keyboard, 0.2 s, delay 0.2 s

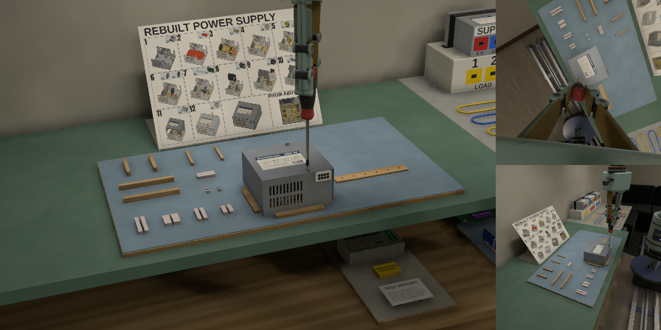R 92 525 1356, -1 100 -1, 30 1 95, 30. Base. Camera 816, -2 46 89, 100 3 0

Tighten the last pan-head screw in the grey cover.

> a1 s1 q18 x9
